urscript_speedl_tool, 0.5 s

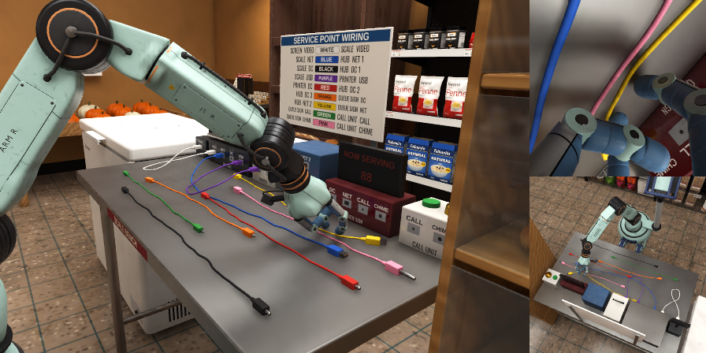R 136 344 776, 49 81 34, 66 -59 46, 34, tips 0 29 103, 21 11 147, -19 12 147. Base. Camera 1153, 0 28 96, 100 -1 0

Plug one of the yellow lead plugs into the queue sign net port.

speedl(in_tool([-0.035, 0.040, -0.049, 0.00, -0.23, 0.33]), a=5)
rq_move(196)
set_thumb([0.000, 0.000, 0.000])
set_index([-0.003, 0.001, -0.001])
set_middle([0.000, 0.000, 0.000])
set_base([0.000, 0.000, 0.000])
